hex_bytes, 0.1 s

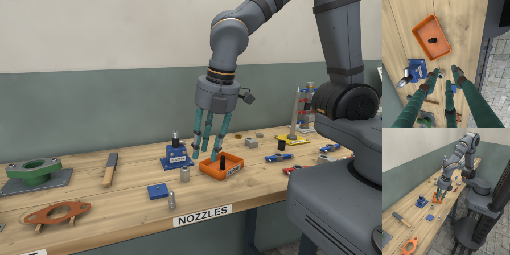R 32 256 553, -16 98 15, 84 21 -50, 39. Base. Camera 354, -1 32 95, 100 2 0

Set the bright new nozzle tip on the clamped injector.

74D7E68057B87F572CB0F800800800
